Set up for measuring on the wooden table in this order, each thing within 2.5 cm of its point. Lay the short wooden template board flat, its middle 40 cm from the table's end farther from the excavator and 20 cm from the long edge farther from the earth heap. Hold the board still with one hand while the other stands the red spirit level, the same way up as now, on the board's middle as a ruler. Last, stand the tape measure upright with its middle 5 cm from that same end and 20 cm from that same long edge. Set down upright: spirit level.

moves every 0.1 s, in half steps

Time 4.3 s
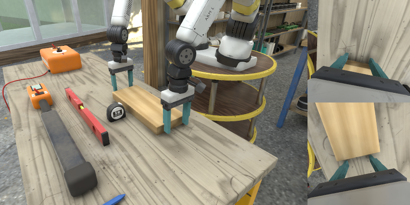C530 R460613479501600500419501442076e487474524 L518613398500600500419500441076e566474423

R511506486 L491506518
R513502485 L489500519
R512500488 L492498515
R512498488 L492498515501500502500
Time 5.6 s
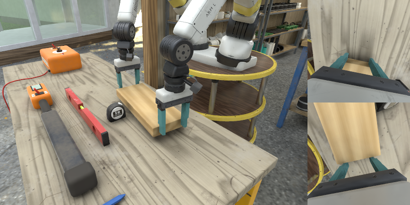C530 R470608471500600502411501454076e494470517 L514608386501600500411500454076e568478419

R566494434496528502500 L469498430501528502500
R557502442496524500500 L471506447501524502500
R544510453495518498500 L476514467501518502500
R529514467496512500500 L481516489502512504500
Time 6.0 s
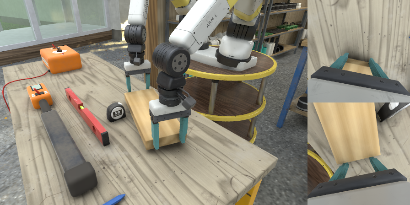C530 R481611462500600502404500470076e500470508 L510610370501600499404501470076e567488411

R517512474496506500500 L488516503
R509510481 L491514513
R504508485 L490510516
R504504485 L492504517503500501500
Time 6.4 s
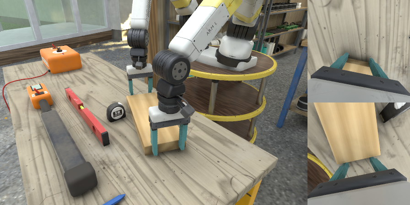C530 R483614461499600501404500473076e501471505 L509613368500600499404500473076e567491410

L493502519
hold
hold
R501502497 L496502506
